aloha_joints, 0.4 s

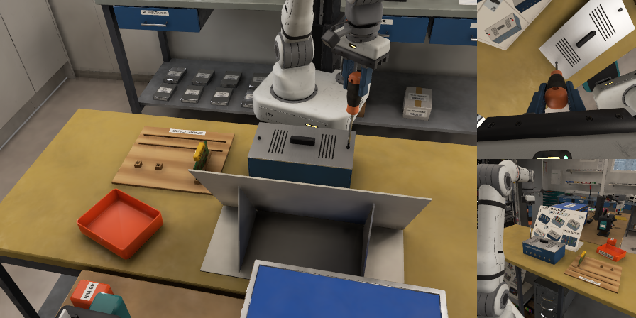R joints -39 15 78 0 87 59, 459 321 1146, 1 1 -100, -34 -94 -1, 31. Torso joints 399. Camera 1295 542 1712, -62 -40 -67, -49 87 -7
[-0.676, 0.255, 1.357, 0.003, 1.515, 1.026, 0.28, 0.399]

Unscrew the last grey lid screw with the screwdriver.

[-0.669, 0.256, 1.364, 0.001, 1.516, 0.025, 0.00, 0.398]
